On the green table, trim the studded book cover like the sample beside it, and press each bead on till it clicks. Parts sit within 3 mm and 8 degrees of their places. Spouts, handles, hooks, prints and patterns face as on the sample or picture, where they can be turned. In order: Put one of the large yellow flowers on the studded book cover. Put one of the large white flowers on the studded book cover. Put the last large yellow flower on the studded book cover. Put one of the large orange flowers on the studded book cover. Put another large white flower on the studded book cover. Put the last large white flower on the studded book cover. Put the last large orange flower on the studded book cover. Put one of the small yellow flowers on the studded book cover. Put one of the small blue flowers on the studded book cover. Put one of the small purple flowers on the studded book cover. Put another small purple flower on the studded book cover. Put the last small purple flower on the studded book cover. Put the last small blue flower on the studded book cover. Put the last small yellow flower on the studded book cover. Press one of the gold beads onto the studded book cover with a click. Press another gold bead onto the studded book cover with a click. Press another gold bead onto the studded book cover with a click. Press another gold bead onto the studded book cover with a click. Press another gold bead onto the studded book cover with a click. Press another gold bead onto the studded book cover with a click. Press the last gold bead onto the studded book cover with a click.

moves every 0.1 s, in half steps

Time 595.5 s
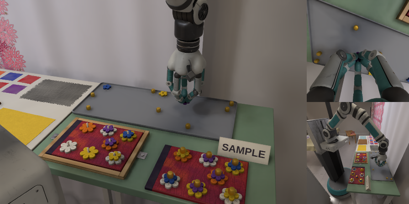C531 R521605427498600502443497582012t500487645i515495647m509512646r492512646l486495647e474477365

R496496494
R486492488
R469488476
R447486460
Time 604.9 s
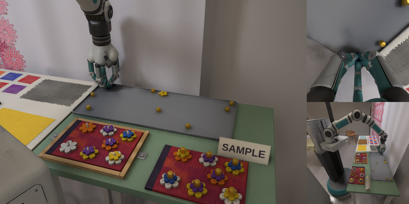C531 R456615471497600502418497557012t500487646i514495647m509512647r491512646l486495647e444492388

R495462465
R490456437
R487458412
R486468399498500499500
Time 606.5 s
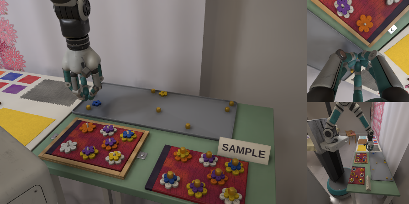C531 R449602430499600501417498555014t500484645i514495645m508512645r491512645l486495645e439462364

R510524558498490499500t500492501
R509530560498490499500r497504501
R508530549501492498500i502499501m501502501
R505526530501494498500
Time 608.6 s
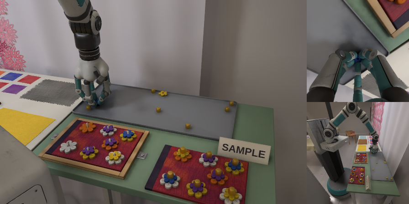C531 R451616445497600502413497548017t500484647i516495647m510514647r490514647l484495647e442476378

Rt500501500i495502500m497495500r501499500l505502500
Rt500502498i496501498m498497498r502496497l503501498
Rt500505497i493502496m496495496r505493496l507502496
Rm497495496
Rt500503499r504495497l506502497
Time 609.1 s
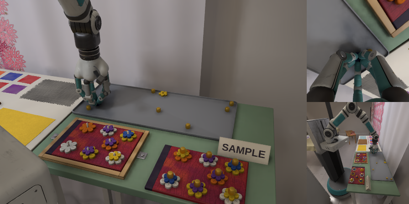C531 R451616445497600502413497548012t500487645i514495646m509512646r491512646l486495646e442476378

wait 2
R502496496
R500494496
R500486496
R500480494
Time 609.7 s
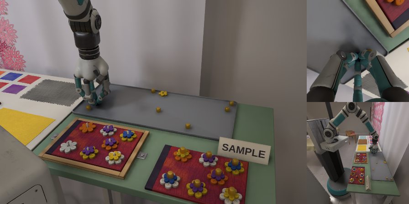C531 R451615444497600502413497548012t500487646i514495647m509512646r491512646l486495646e442475377

R498470484
R496464472
R493462456
R491464438
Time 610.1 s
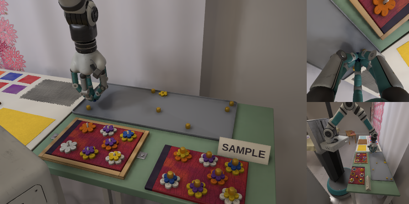C531 R450608439498600502413497548012t500487646i514495647m509512646r491512646l486495646e441468371

R490470424498500499500
R490478416
R488486415
R489490413499500497500
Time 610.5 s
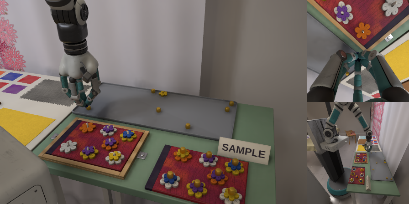C531 R448603422498600501413498548012t500487646i514495647m509512646r491512646l486495646e439459360

R487494412
R487498412
R488502415
R488506419
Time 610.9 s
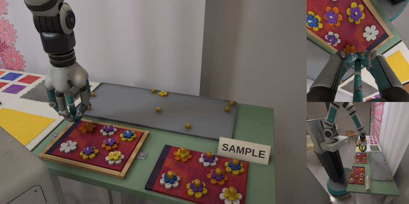C531 R445603403499600501412499548012t500487646i514495647m509512646r491512646l486495646e437453351

R491508429498500499500
R492510440
R495512459
R496514472
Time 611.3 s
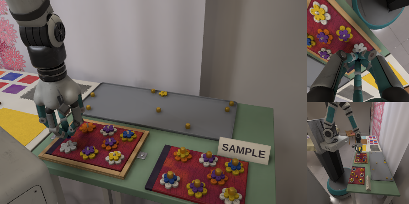C531 R443606390500600501413499548012t500487646i514495647m509512646r491512646l486495646e437451347

hold
hold
R501498498
hold
R502500496
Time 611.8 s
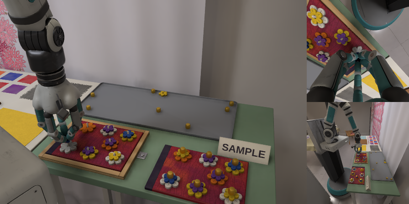C531 R443607389500600500412499548012t500487646i514495647m509512646r491512646l486495646e437451347

R502502496
R502504496
R502506496
R501506498
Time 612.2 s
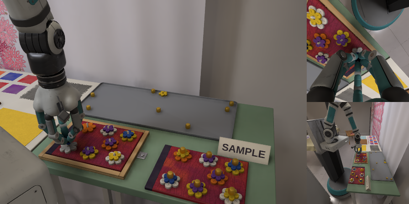C531 R443608388500600500412500548012t500487646i514495647m509512646r491512646l486495646e437452348

R501506498
R501508498
R501508498
R501508498
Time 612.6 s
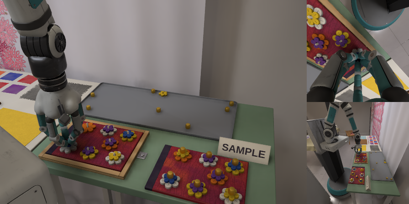C531 R443610388500600500412500548012t500487646i514495647m509512646r491512646l486495646e437453350

R501508498
R501508498
hold
hold
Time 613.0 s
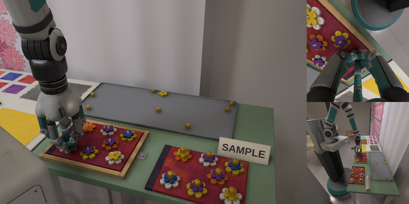C531 R443612388500600500412500548012t500487646i514495647m509512646r491512646l486495646e438454352

hold
Rt500502499i495502497m497496498r503496497l505502497
Rt500499500i498501499m499499499r501499499l501501499
Rt500496501i502500500m501502500r499502500l498500500
Rt500494501i504499500m502504500r498503500l496499500
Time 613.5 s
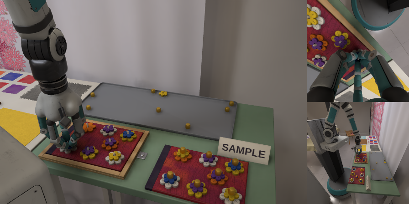C531 R443612388500600500412500548015t500485646i514495646m509512646r491512646l485495646e438454352

Rm503504501r497504500
Rr498503500
R504492500t500498500i503499500r498503500l498499500
R508480506m501501500
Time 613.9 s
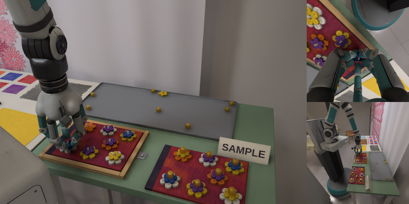C531 R444610389500600500412499548023t500480647i518494646m511516647r488516646l482494646e438453352

R522470520500502500500t500497500i503499500m502503500r498503500l497499500
R540468539500506500500t500496500i504499500m503504500r498503500l496499500
R555472556500512500500m502503500
R565480566500518500500
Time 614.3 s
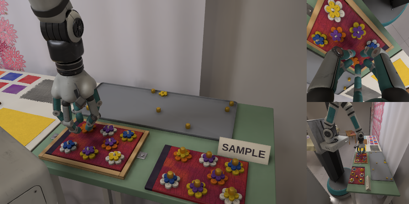C531 R453604399499600500416499554031t500477646i522493646m514519647r486519646l478493646e440453350

R571488569500522500500
R571492569501522498500
R570494571501522498500
R570496571501524498500
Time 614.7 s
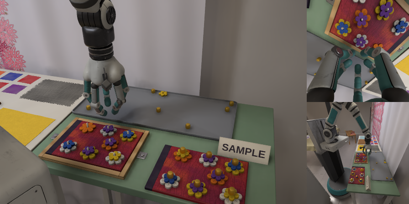C531 R469603415500600500426500568031t500476646i523493646m514519647r486519646l478493646e447458356

R570500571500524500500
R570502571500524500500
R570504571501524498500
R569506568501522498500
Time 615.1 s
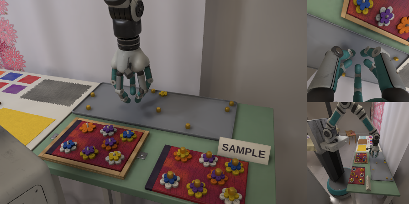C531 R485604431500600499440500580031t500476646i523493646m514519647r486519646l478493646e455467365

R569510568503522499500
R569512568503524499500
R565514566500524500500
R561516560500522500500
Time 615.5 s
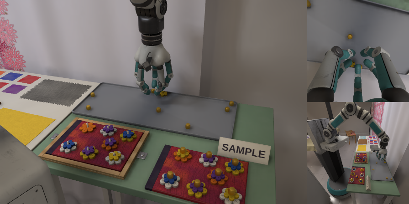C531 R500607446499600499455501589031t500476646i523493646m514519647r486519646l478493646e463479374

R549518549503520499500
R533520531503514499500
R518514514501508498500
R507506505
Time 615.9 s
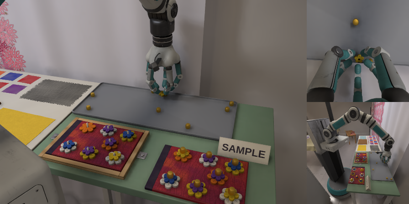C531 R506611452500600499464501593031t500476646i523493646m514519647r486519646l478493646e467489379

hold
hold
hold
R496502494497500501500
R492506492492500503500
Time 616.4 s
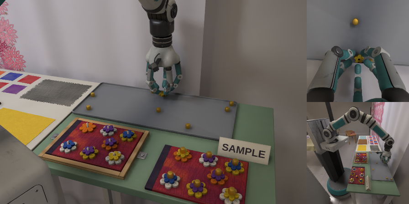C531 R506612452500600499464501593031t500476646i523493646m514519647r486519646l478493646e467490379

R494512493490500504500
R498514495490500502500
R499512497493500501500
R501506498
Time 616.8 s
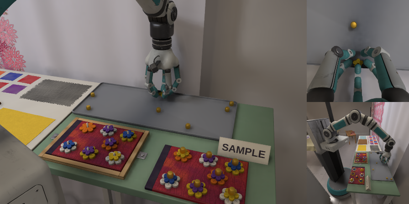C531 R505615452498600492464507593031t500476646i523493646m514519647r486519646l478493646e467495382

R502502496
R499500491r499501501
R500500485
R500500480
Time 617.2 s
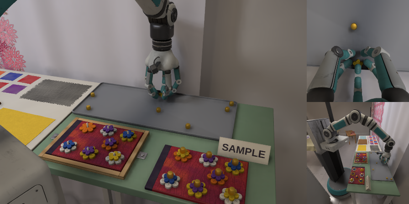C531 R505615450498600492464507593031t500476647i523493646m514519647r487519646l478493646e468494381

R500500478
R500498478500500500500
R501488492504500500500r499501501
R503480508510500498500r499501501
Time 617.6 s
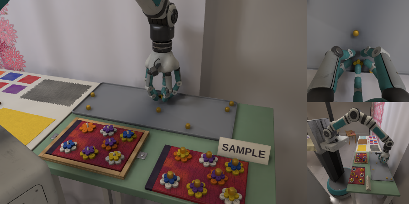C531 R505614448498600493464506593032t500476647i523493646m514519647r486520647l478493646e468491379

R507482520510500496500
R507490525510500498500
R504496517507500499500r500499499
hold
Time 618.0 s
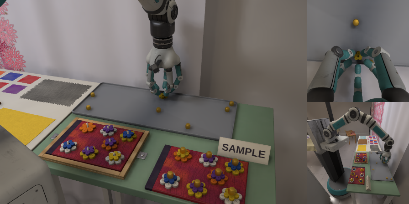C531 R506612452500600500464500593032t500476647i523493646m514519647r485520647l478493646e467490379

hold
hold
R500504500504500502500t500502500i499500500m499499500r501500500l501500500
R500510500506500502500t500502499i498501499m498498499r501499499l502501499
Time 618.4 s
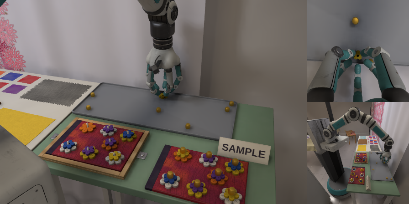C531 R506613453499600502464498593031t500477646i522493646m514519647r486519646l478493646e467490379

R501514498t500504498i494502498m496495497r503496498l505502498
R501514498502500501500t500501500i499500500m500499500r501499500l501500500
R498510499t500502499i498501499m498498499r501498499l502501499
R499504497t500502500i498501499m498498499r501498499l503501499
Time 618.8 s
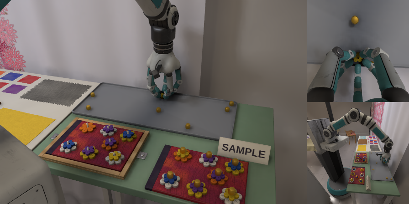C531 R506616453499600503464497593025t500480645i519494645m512516645r488517645l481494645e468491380

Rt500499501i501499501m501501501r499501501l499499501
Rt500499500i500500501m501500500r500500501l500500501
R501498498t500502499i497501499m499498499r502498499l502501499
Rt500502501i499500501m500499501r500500501l501500501
Rt500505501i497501501m498497501r502498501l503501501
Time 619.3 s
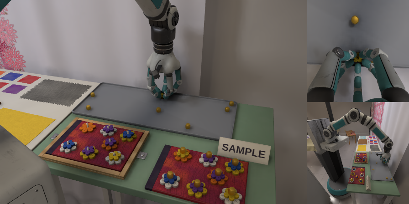C531 R506616453499600503464497593022t500481645i518494645m511515645r488516645l482494645e468492380

Rt500503502m499499502r503496502
Rt500504500i496501500m498497500r502497500l504501500
Rt500505500i495502500m497496500r503496500l505502500
Rt500502499i498501499m499499499r501498499l501500499
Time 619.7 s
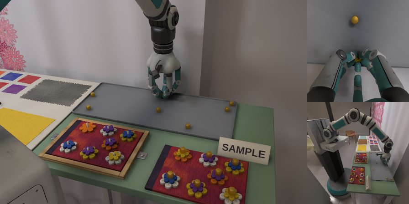C531 R506616453499600503464497593016t500485647i515495647m510513647r490513647l485495647e468492380

Rt500504498i495502497m497496497r504495497l505502497
Rt500505497i493502496m496494496r505494496l506502496
Rr504494497
hold
Ri494502497m496495497
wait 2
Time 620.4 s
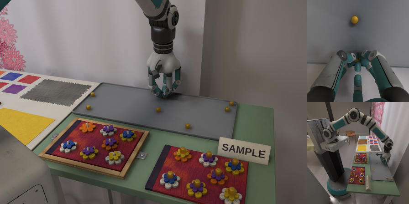C531 R506616453499600503464497593012t500488646i514495646m509512646r491512647l486495646e468491380

R499496497
R499492497
R499486497
R496478494
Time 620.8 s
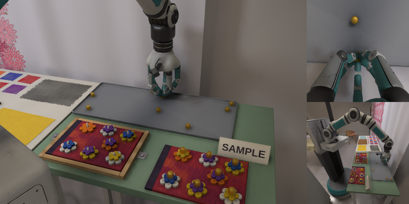C531 R506614453499600503464497593012t500487646i514495646m509512646r491512647l486495646e468491379

R488470486
R477464477
R461464464
R448466454
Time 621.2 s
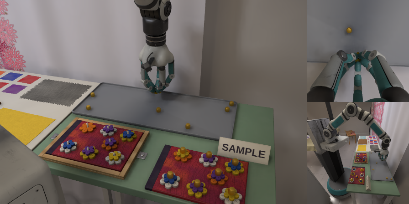C531 R499607447499600503464497593012t500487646i514495646m509512646r491512647l486495646e464482375

R437472448498500499500
R434478444
R433484442
R432488441497500501500
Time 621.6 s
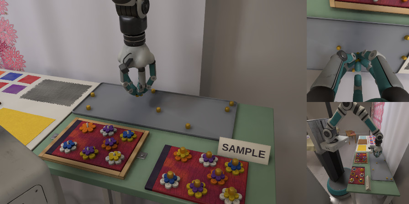C531 R485603435500600502464498593012t500487646i514495646m509512646r491512647l486495646e457470368

R432492441
R432496441
R432498441
R432500441
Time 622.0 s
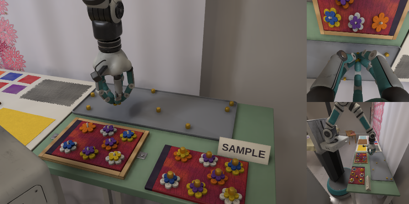C531 R469603423500600502464498593012t500487646i514495646m509512646r491512647l486495646e449462362

R433504442
R435506442497500501500
R443508450
R452510458
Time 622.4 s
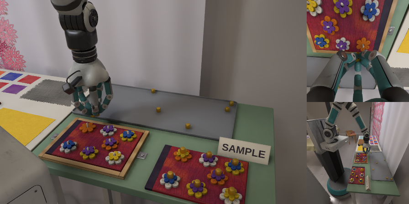C531 R456605412500600501464499593012t500487646i514495646m509512646r491512647l486495646e443457357

R467510469
R478510480
R489506489500500500500
R498502495
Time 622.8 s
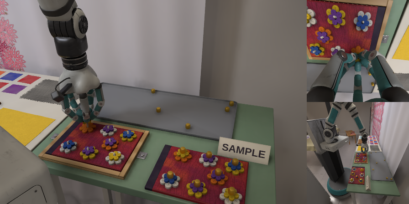C531 R452607408500600501464499593012t500487646i514495646m509512646r491512647l486495646e441457357

hold
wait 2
R499502497
R499506497
R499508497
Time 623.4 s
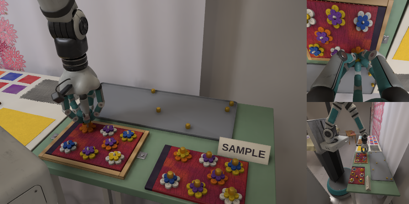C531 R452608408500600500464500593012t500487646i514495646m509512646r491512647l486495646e441457357

R501508498
R501508498
R501510498
R499510497
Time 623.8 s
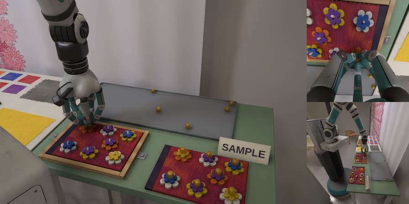C531 R452610408500600500464500593012t500487646i514495646m509512646r491512647l486495646e441458359

R499508497
R501504498
hold
hold
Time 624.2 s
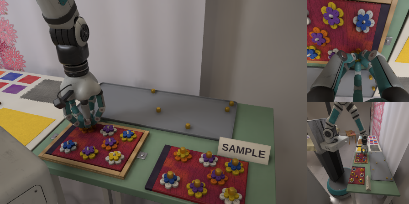C531 R452611408500600500464500593012t500487646i514495646m509512646r491512647l486495646e441459360

hold
Rt500503499i495502498m497496498r504495497l505502498
Rt500499500i498501499m499498499r501498498l502501499
Rt500496501i502499500m501502500r499502500l498499500
Rt500494500i503499500m502503500r498503500l497499500
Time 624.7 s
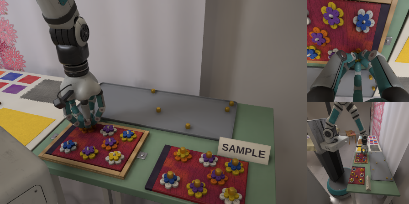C531 R452611408500600500464500593014t500485646i515495646m509512646r491512646l485495646e441459360

Ri504499500l496499500
Rt500497500i503499500l498499500
R501490498t500498500i503499500m502502500r498502500l497499500
R499478502r499502500
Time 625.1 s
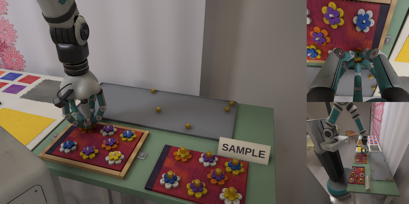C531 R452610409500600500464500593022t500481646i518494646m511515646r489515647l482494646e441459360

R495466517
R491460542
R487468566
R485484583
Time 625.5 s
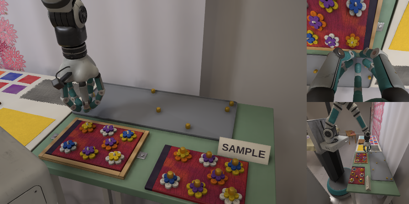C531 R449603420500600500464500593024t500480646i519494646m512516646r488516647l481494646e439458359

R484500584
R486510579500500500500
R488518560
R492522536
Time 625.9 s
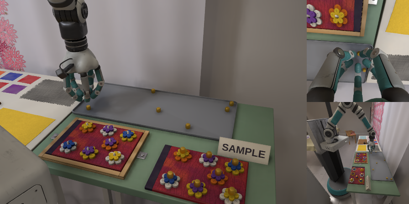C531 R446607436500600499464501593024t500480646i519494646m512516646r488516647l481494646e438465369

R498516516
hold
hold
R499498497
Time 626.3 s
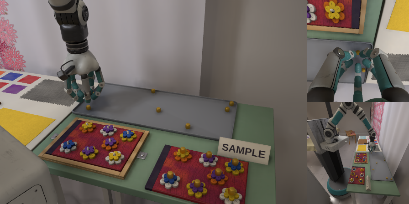C531 R446608437500600500464500593024t500480646i519494646m512516646r488516647l481494646e438468371

hold
R501504498
R501512498
R501520498
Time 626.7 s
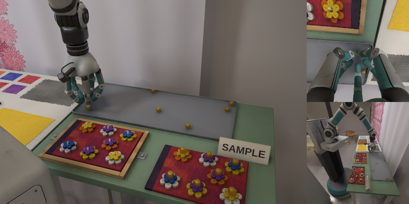C531 R446610437500600500464500593024t500480646i519494646m512516646r488516647l481494646e438469372

R499528497
R499528497
R501522498
R502512496
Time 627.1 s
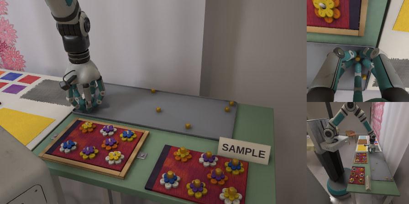C531 R446616437500600500464500593024t500480646i519494646m512516646r488516647l481494646e439472375

R502506496
hold
hold
R499498497t500501500i499500500m499500500r501498500
Rt500504500i496501500m498497500r503496500l504501500
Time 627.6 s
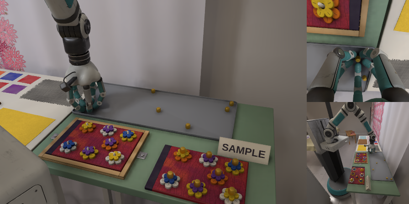C531 R446617437500600500464500593023t500481646i519494646m512516646r489516647l481494646e439473376

Rr503496500
Rt500504500i496502500m498497500r503496500
Rt500504500i495502500m497497500r503495500l504502500
Rt500504500m497497500r503495500l504502500
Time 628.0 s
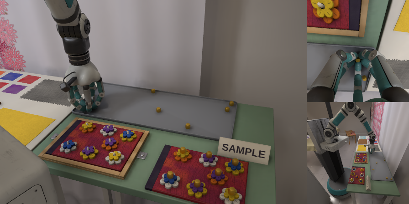C531 R446617437500600500464500593013t500486646i514496647m509513646r492511647l485495646e439473376

Rt500504500i495501500m497496500r503495499
Rt500499500i499500500m497496500r500499499l504501500
Rt500502499i497501498m499499499r503496498l501500499
Rt500505497i493503496m497495496r506492495l506502497
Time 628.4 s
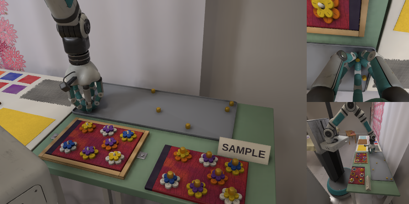C531 R446617437500600500464500593011t500486647i513496647m508511647r492510648l487496647e439472376

Rt500509496i489504494m495492494r508489493l510503494
Rt500510495i487504492m493490493r509488491l512504493
hold
hold
R502484496m494491494
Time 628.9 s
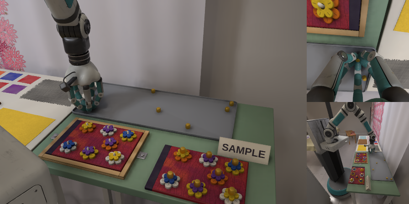C531 R446617437500600500464500593009t500487647i512496646m507510646r493510647l488496646e439473376

R501470492
R504452476
R508440456
R514448430
